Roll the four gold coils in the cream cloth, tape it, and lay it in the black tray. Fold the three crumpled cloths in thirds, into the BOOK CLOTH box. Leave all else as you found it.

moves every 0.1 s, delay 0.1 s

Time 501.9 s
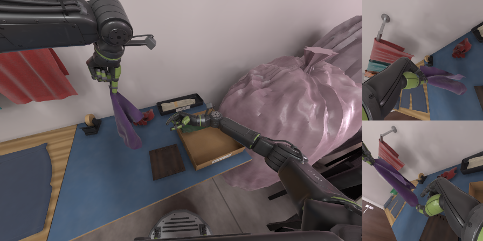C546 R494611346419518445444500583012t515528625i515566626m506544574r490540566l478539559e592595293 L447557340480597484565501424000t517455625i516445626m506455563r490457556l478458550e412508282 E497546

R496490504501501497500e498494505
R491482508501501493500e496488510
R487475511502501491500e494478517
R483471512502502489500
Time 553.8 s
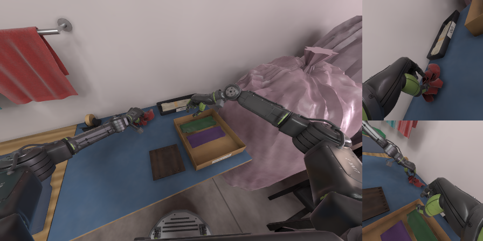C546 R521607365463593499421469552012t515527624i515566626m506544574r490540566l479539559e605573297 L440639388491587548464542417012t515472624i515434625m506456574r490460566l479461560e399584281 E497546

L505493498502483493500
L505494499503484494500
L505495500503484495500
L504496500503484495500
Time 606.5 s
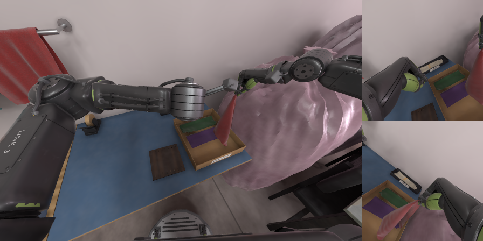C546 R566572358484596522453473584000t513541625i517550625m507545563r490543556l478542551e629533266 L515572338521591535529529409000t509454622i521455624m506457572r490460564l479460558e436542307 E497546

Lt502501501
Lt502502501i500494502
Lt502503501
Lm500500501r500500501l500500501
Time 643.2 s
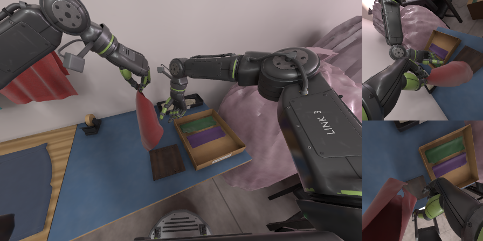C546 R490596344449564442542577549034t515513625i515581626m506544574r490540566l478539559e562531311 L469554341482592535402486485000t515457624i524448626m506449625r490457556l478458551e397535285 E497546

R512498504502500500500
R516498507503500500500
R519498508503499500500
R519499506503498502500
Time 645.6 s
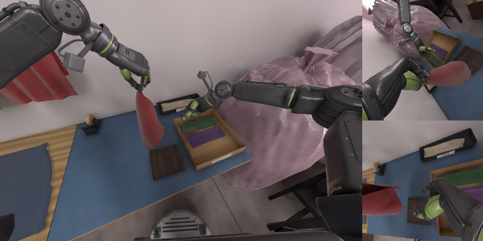C546 R509601351428555457487550586034t515513625i515580626m506544574r490540566l478539559e603546301 L469554342481592535402486485000t515457624i524448626m506449625r490457556l478458551e397535285 E497546

R503505499510494513500
R503505498510494514500
R502505498510493515500
R502505498510493515500
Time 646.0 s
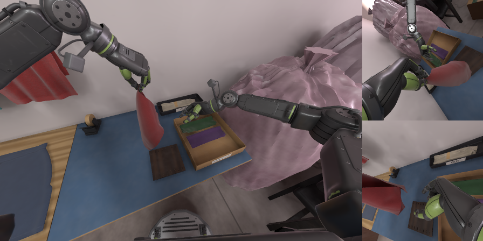C546 R510603351422546458471533590034t515513625i515580626m506544574r490540566l478539559e608559297 L469554342481592535402486485000t515457624i524448626m506449625r490457556l478458551e397535285 E497546

R502506498510494514500
R501505499510494513500e497532492
R500505498509494512500
R500504498507496510500
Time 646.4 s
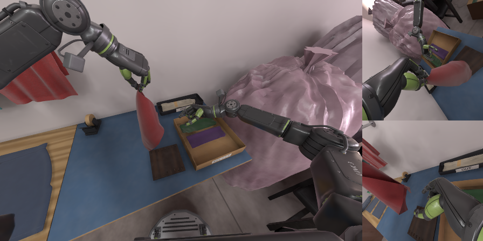C546 R511605351418537456457512590034t515513625i515580626m506544574r490540566l478539559e609575293 L469554342481592535402486485000t515457624i524448626m506449625r490457556l478458551e397535285 E497546

R500503498505497508500
R500501498504497506500e493518497
Le500497499
R500500499501499501500
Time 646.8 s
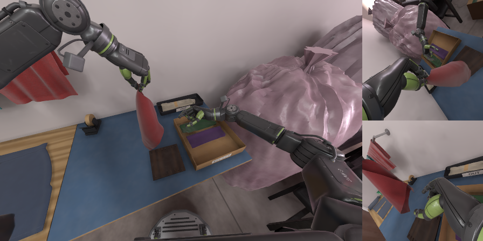C546 R511606350417531454452501588034t515513625i515580626m506544574r490540566l478539559e606584291 L469554342481592535402486485000t515457624i524448626m506449625r490457556l478458551e397535285 E497546

R500499499 L500499498
hold
hold
hold
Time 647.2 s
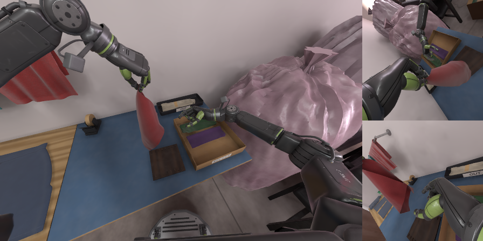C546 R511607350417531454452500588034t515513625i515580626m506544574r490540566l478539559e606585290 L469554341481592535402486485000t515457624i524448626m506449625r490457556l478458551e397534285 E497546

hold
hold
R499498499
hold
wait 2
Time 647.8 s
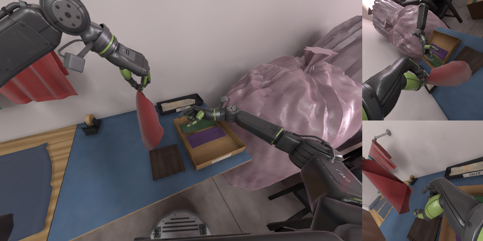C546 R511606350417531454452500588034t515513625i515580626m506544574r490540566l478539559e606585291 L469554341481592535402486485000t515457624i524448626m506449625r490457556l478458551e397534285 E497546

R499499499
Rt500497500i501504500m500500505
Rt500489501i504512501m499506525
Rt500481500i507520500m499531545
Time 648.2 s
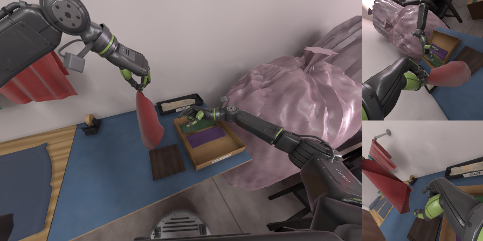C546 R510606350417531454452500588035t515512625i515581626m506544575r490540566l478539559e606585291 L469554341481592535402486485000t515457624i524448626m506449625r490457556l478458551e397534285 E497546

Rt500479498i505517499m501557543
Ri503510498m502556524
Rt500493498m500530505
Ri502503499m500513499
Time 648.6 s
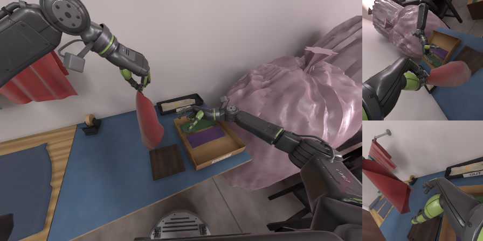C546 R510606350417531454452500588092t515490624i522602625m506594626r490540566l478539559e606585291 L469554341481592535402486485000t515457624i524448626m506449625r490457556l478458551e397534285 E497546

Rm500505500
hold
hold
hold
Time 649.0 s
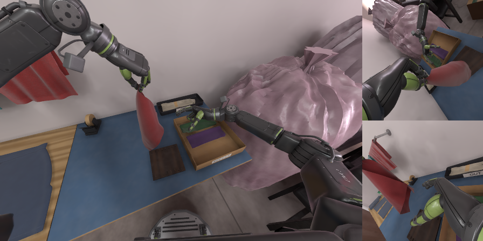C546 R510606350417531454452500588096t515488623i524605624m507606625r490540566l478539559e606585291 L469554341481592535402486485000t515457624i524448626m506449625r490457556l478458551e397534285 E497546

hold
hold
hold
hold
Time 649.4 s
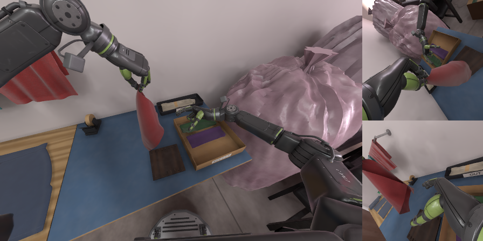C546 R510606350417531454452500588096t515488623i524605624m507606625r490540566l478539559e606585291 L469554341481592535402486485000t515457624i524448626m506449625r490457556l478458551e397534285 E497546

hold
hold
hold
hold
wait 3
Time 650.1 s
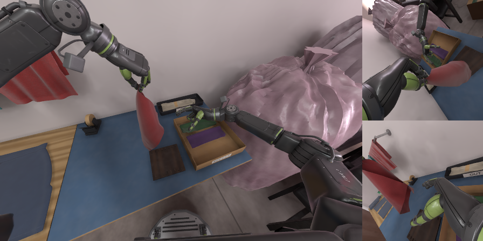C546 R510606350417531454452500588096t515488623i524605624m507606625r490540566l478539559e606585291 L469554341481592535402486485000t515457624i524448626m506449625r490457556l478458551e397534285 E497546

hold
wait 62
Rt500508501i500494501m500495500 L500499499500501500500
Rt500517501i500484501m500488500 L500499498501502500500
Rt500516501i500485501m500488500 L501499497501503500500
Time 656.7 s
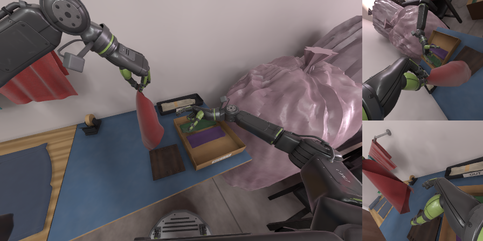C546 R510606350417531454452500588095t515493624i524601625m507603625r490540566l478539559e606585291 L469554342482592535402486486000t515457624i524448626m506449625r490457556l478458551e397534285 E497546

R499499499500499500500t500513500i500488500m500488500 L501499496502505500500
R499499499500498501500t500514500i500488500m500488500 L501500496502506500500
R499498499500497501500t500514500i500488500m500488500 L501500496503508500500
R499499499500497500500t500513500i500488500m500488500 L502500495503509500500
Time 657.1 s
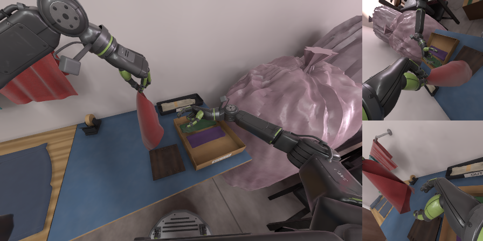C546 R510606350418531452450500587058t515512624i524583625m507587625r490540566l478539559e605585291 L469555341484591539401486493000t515457624i524448626m506449625r490457556l478458551e396535285 E497546

R498498500500497500500t500510500i500488500m500488500 L502499494503509500500
R498498499500497500500t500509500i500488500m500488500 L502500494503509500500
R499498499500497500500t500508500i500495500m500488500 L502500495503509500500
R499499500500497500500t500502500i500495500m500495500 L502500495503509500500
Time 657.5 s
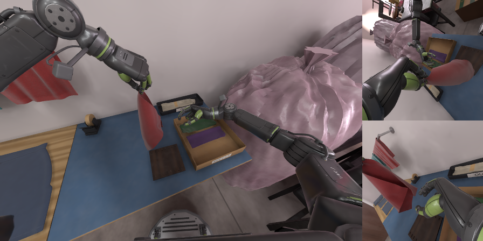C546 R510606350420531449446500584030t515525624i524568626m507572625r490540566l478539559e603585293 L470555339490589545401486506000t515457624i524448626m506449625r490457556l478458551e395537284 E497546

R499498499500497500500t500503500m500495500 L502499495503510500500
R499498499500497500500t500502499i500496499m500499499r500500499 L502500495503510501500
R499498499500497500500t500502500i500499500m500498500r500500499 L502500495503509501500
R498499500500497501500t500503499i500498499m500498499 L502500494503509500500
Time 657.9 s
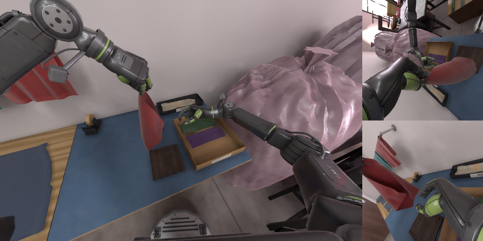C546 R509606350422530445442500582021t515529624i524564625m507566625r490540566l478539559e601585294 L471555338496587550403485519000t514457624i524449626m506449625r490457556l478458551e394539284 E497546

R499499500500497501500t500498500i500501500m500501500r500500501 L502500494503509500500
R498499499500497500500t500503500i500499500m500499500r500501500 L502500495503510500500
R499498499500498500500t500507499i500497500m500497500r500500497l501501498 L502499495503510500500
R499499499500497500500t501510498i499495499m500495499r500500497l501501497e492503503 L501499495503509500500
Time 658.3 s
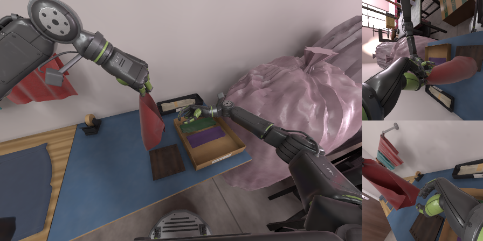C546 R509606351425530442439500579019t515530624i524564625m507565625r490541566l478539559e598585296 L473555336504584554407484532000t514457624i524449626m506449625r490457556l478458551e394541284 E497546

R499499499500497500500t500497500i500502500m500501500r500500501l500500501e491505503 L502500495503509500500
R498499499500497500500m500502501r500500502l500500502e491505503 L502500495503509500500e498501500
R499498500500497500500t499493502r500500502e490504503 L502500495503509500500
R499498499500497500500e492502503 L502499495503509500500
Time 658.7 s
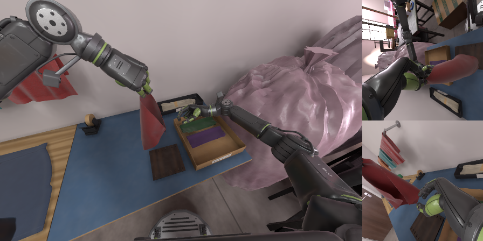C546 R508606351427530438435500576019t515530624i524564625m507564625r490540565l479539559e596587297 L473555334511582557412482544000t514457624i524449626m506449625r490457556l478458551e393542283 E497546

R499499499500498500500e493500504 L502500495503509500500
R499498499500498501500 L502500496502507500500
L501499497502505500500
R500499499500499500500 L501500498501504500500
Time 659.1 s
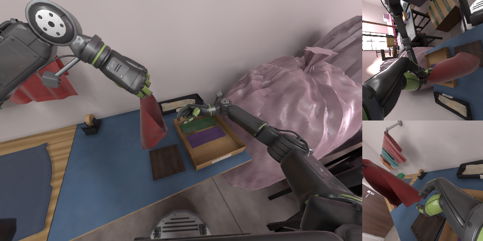C546 R508605351429529436433500574021t515529625i524565625m507565625r490540566l479539559e593587298 L474556333518580558418480553000t514457624i524449626m506449625r490457556l478458551e393543283 E497546

R500499499
L501499498
hold
hold
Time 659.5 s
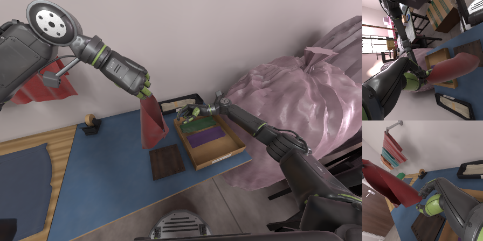C546 R508605351430529435432500574021t515529625i524565625m507564625r490540566l479539559e592587298 L475556333519579558419480555000t514457624i524449626m506449625r490457556l478458551e393543283 E497546

hold
hold
L500499499
hold
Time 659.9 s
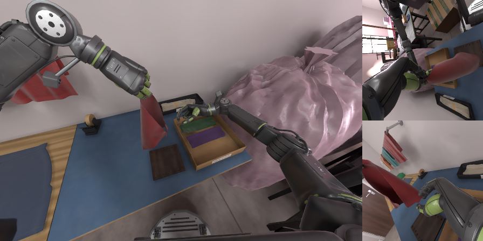C546 R508605351430529435432500574021t515529625i524565625m507564625r490540566l479539559e592587298 L475556333519579558419480555000t514457624i524449626m506449625r490457556l478458551e393543283 E497546

L499499499
hold
hold
hold
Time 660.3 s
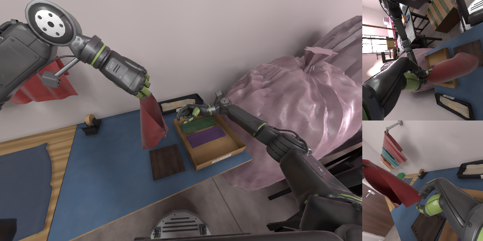C546 R508605351429529435432500574021t515529625i524565625m507564625r490540566l479539559e593587298 L474556333519579558419480555000t514457624i524449626m506449625r490457556l478458551e393543283 E497546

hold
hold
hold
hold
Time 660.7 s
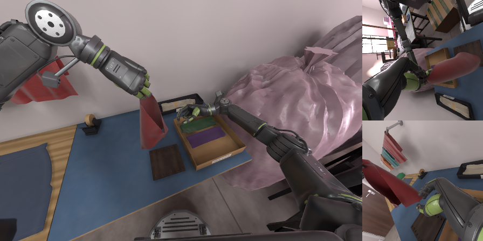C546 R508605351429529435432500574021t515529625i524565625m507564625r490540566l479539559e593587298 L474556333519579558419480555000t514457624i524449626m506449625r490457556l478458551e393544283 E497546

hold
hold
hold
hold
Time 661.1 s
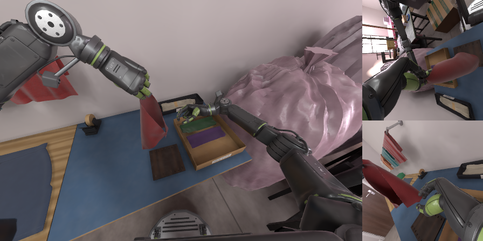C546 R508605351429529435432500574021t515529625i524565625m507564625r490540566l479539559e593587298 L474556333519579558419480555000t514457624i524449626m506449625r490457556l478458551e393544283 E497546

hold
hold
hold
hold
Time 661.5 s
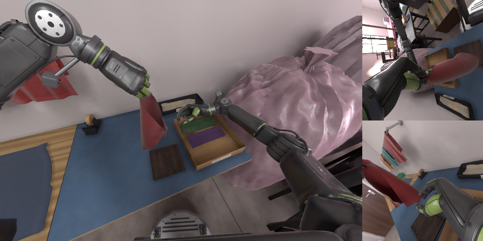C546 R508605351429529435432500574021t515529625i524565625m507564625r490540566l479539559e593587298 L474556333519579558419480555000t514457624i524449626m506449625r490457556l478458551e393544283 E497546

hold
hold
hold
hold
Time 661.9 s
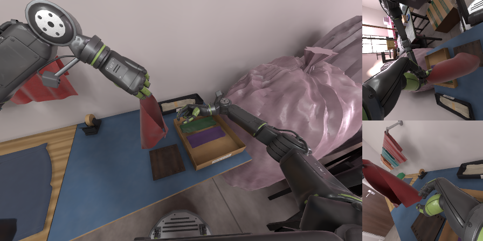C546 R508605351429529435432500574021t515529625i524565625m507564625r490540566l479539559e593587298 L474556333519579558419480555000t514457624i524449626m506449625r490457556l478458551e393543283 E497546

hold
hold
hold
R501498497t500504499m500499499
